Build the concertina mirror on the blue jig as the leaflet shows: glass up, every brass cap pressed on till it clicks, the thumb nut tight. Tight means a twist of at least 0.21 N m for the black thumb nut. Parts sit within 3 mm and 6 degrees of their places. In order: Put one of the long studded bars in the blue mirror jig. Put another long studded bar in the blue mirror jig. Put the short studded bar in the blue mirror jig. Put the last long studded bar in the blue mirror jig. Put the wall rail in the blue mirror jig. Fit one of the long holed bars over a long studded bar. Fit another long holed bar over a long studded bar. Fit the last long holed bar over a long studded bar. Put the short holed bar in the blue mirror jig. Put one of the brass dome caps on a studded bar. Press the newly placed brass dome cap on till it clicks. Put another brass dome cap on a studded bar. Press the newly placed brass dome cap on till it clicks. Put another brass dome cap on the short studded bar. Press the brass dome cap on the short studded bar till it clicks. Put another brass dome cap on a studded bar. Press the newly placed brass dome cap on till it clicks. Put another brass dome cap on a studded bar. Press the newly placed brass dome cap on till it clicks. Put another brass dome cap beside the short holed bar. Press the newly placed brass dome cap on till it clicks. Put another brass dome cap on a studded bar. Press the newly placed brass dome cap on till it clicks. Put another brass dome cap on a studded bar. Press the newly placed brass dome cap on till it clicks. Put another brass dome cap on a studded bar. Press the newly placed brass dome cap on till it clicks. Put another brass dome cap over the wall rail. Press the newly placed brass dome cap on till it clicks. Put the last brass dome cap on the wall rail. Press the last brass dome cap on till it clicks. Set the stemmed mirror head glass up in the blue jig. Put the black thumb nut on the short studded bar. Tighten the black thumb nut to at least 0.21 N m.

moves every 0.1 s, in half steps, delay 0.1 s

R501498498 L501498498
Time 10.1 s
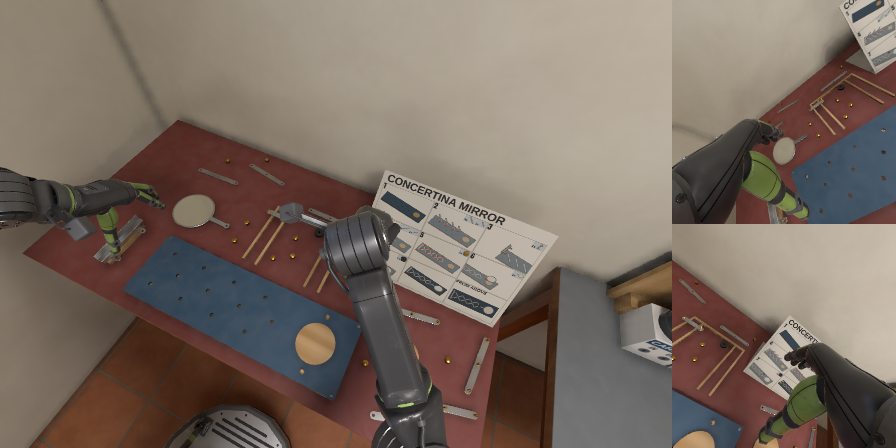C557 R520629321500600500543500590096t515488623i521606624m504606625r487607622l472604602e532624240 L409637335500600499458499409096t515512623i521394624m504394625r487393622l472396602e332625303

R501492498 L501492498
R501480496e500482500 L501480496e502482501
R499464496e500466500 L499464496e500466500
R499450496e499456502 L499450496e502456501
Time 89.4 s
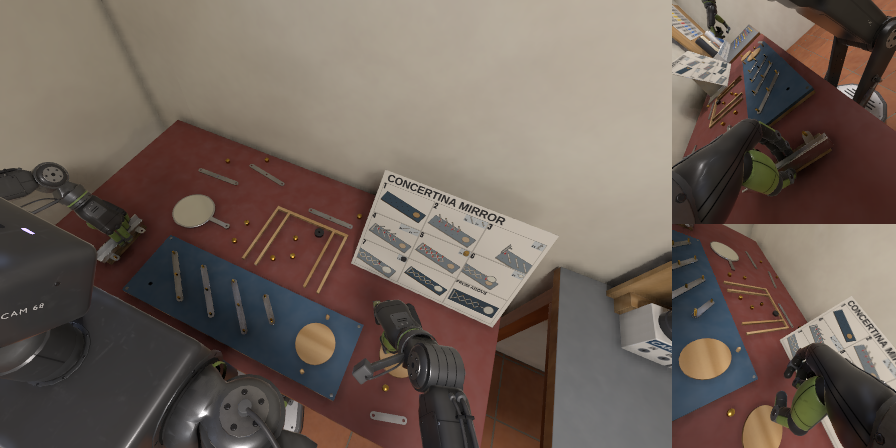C557 R535670293500600501482499598010t518529606i518565608m506543574r490540566l479539560e535608197 L356704364500600500409499542015t515469625i524439626m506439625r490460559l479460554e303624320

L500482500r500499498l500499498
L503466499
L508452496
L522442486r500499499l500499499
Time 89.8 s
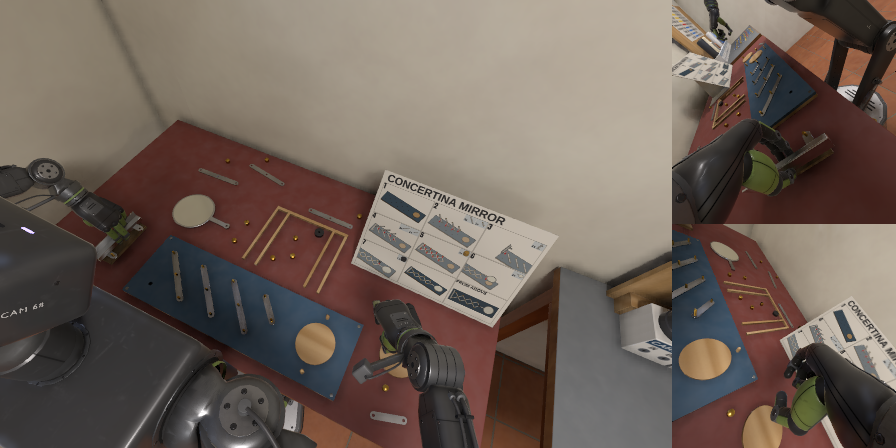C557 R535670293500600501481499598010t518529606i518565608m506543574r490540566l479539560e535608197 L356699364500600500409499542015t515469625i524439626m506439625r490459557l478459552e302624318

L538440475
L557456463
L573474453r499499499
L581490448e504500512
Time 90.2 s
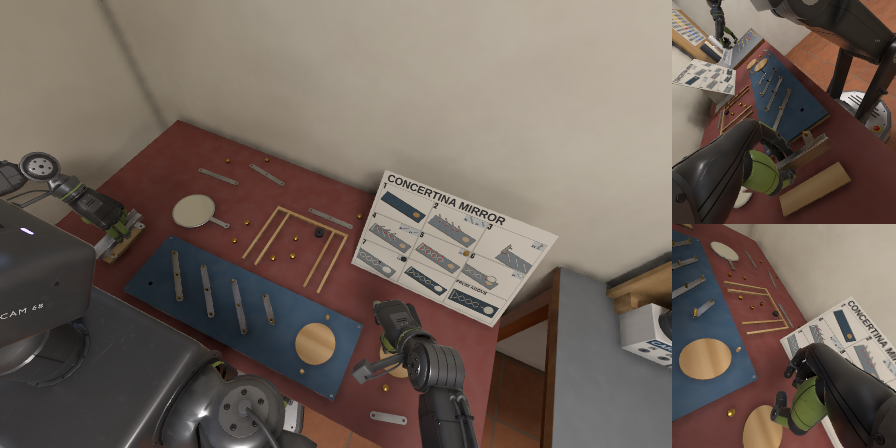C557 R535670293500600501482499598010t518529606i518565608m506543574r490540566l479539560e535608197 L366689358499600501409499542015t515469625i524439626m506439625r490458556l478458551e301624314

L581500448e506500521
L571512454e509498529
L555522464
L532530479
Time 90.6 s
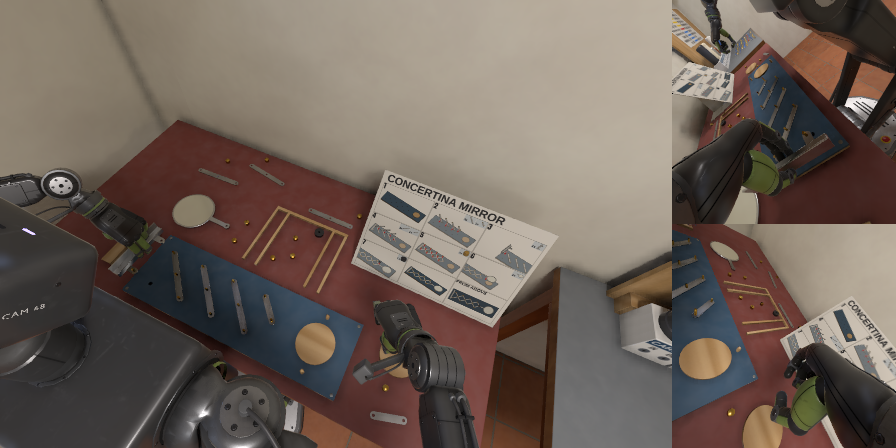C557 R535670293500600501481499598010t518529606i518565608m506543574r490540566l479539560e535608197 L382690348499600501409499542015t515469625i524439626m506439625r490458556l478458551e302623319

L516532491
L505520498
hold
hold
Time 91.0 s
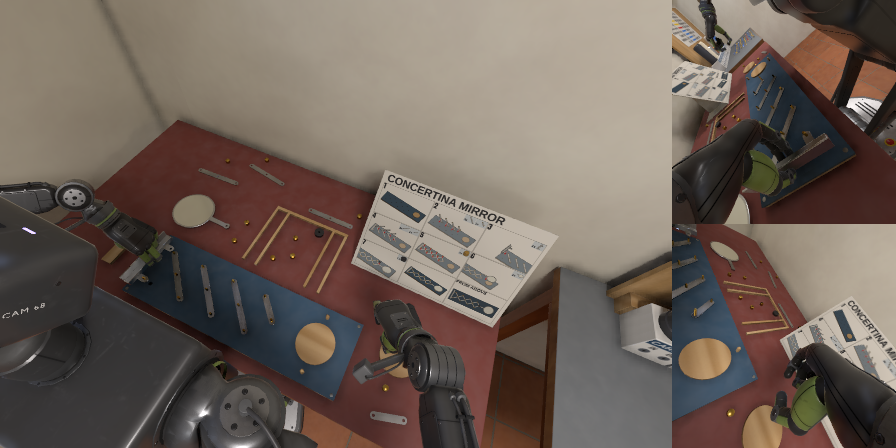C557 R535670293500600501481499598010t518529606i518565608m506543574r490540566l479539560e535608197 L385696345499600500409499542015t515469625i524439626m506439625r490458556l478458551e304623324

hold
L500502500
L502506501498500499500
L502510501498498499500
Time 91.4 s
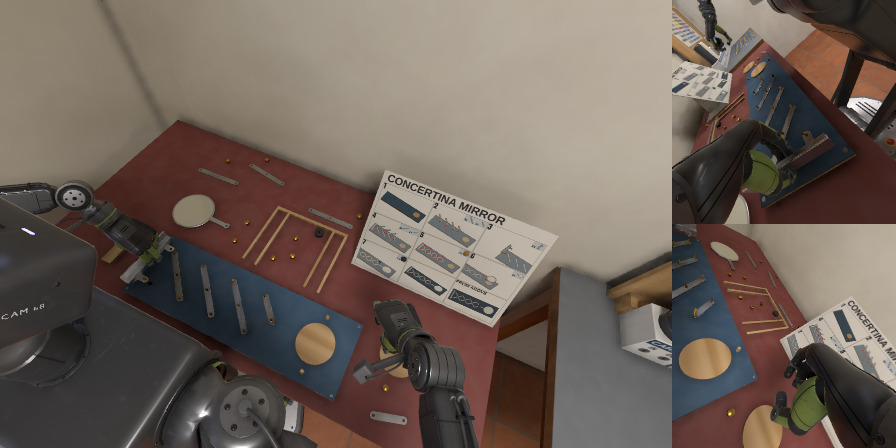C557 R535670293500600501482499598010t518529606i518565608m506543574r490540566l479539560e535608197 L385696345499600500409499542015t515469625i524439626m506439625r490458556l478458551e304623324

L500508500
L500504500
L500500500
L500498500499500502500
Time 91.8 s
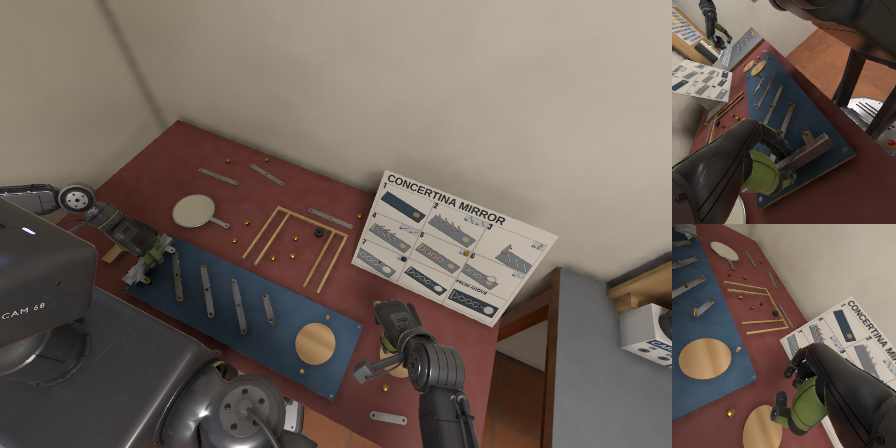C557 R535670293500600501482499598010t518529606i518565608m506543574r490540566l479539560e535608197 L385698345500600500409500541015t515469625i524439626m506439625r490458556l478458551e304622325

hold
hold
hold
L500500500
L502504501
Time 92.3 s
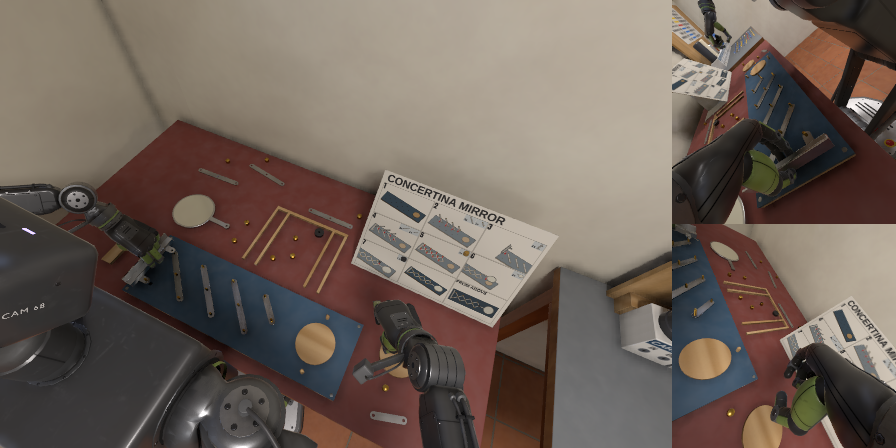C557 R535670293500600501482499598010t518529606i518565608m506543574r490540566l479539560e535608197 L385698345499600499409499541015t515469625i524439626m506439625r490458556l478458551e304622325

L502506501
L500504500
L500504500501498503500
L502506501
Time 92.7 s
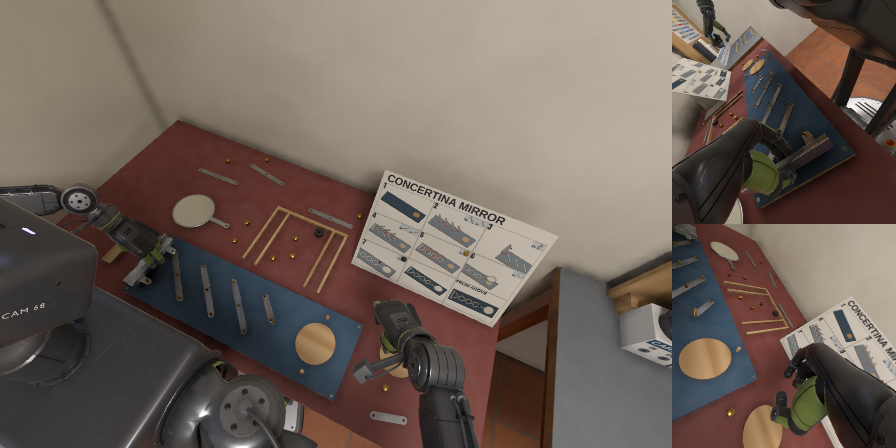C557 R535670293500600501481499598010t518529606i518565608m506543574r490540566l479539560e535608197 L385699345499600499409499541015t515469625i524439626m506439625r490458556l478458551e305622326

L503506499501500503500
L500508500
L500508500
L500506500
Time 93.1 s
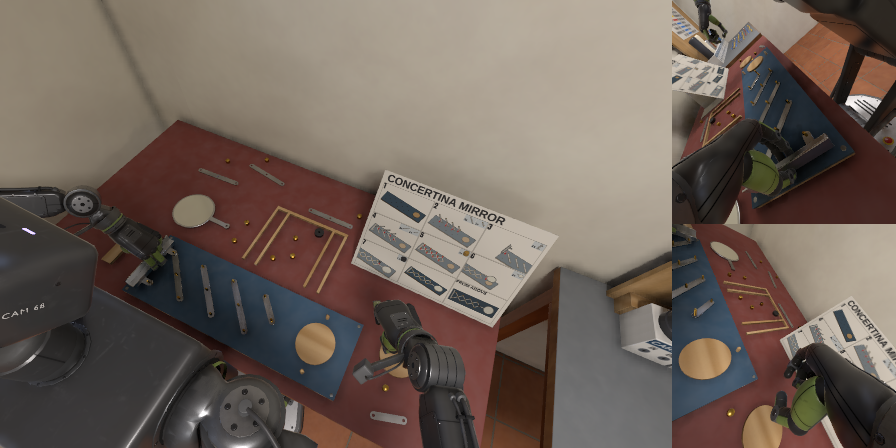C557 R535670293500600501481499598010t518529606i518565608m506543574r490540566l479539560e535608197 L385701345497600500409497540015t515469625i524439626m506439625r490458556l478458551e305622327

L500502500
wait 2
L500502500t501494498i499503499m500502499
Lt500499500i500501500m500501500
L500500500t500502500i500498500m500498500
Lt500504500i500495500m500495500
Lt500506500i500491500m500492500r500501502l500501501
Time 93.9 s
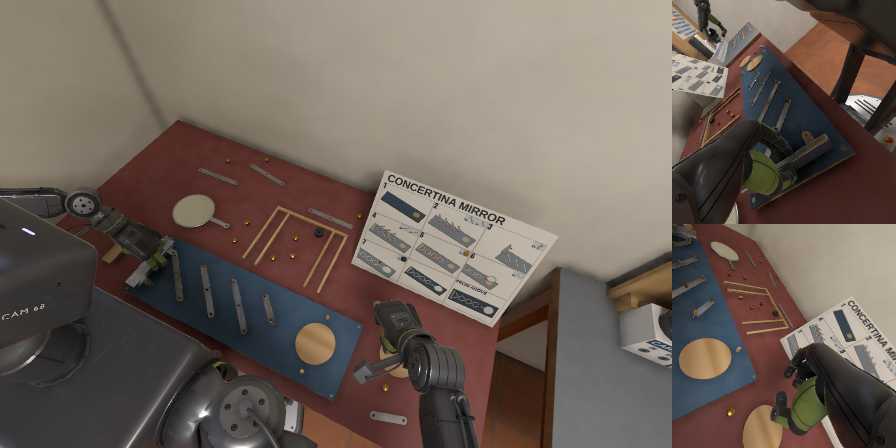C557 R535670293500600501482499598010t518529606i518565608m506543574r490540566l479539560e535608197 L386702345497600500409497540018t515471625i524438626m506438625r490458556l478458551e305622328

Li500493500m500494500r501503503l501503503
Lt500502500i500496500m500497500r500502506l500501504
Lr500501504l500501503
Li500501500r500500503l500499504
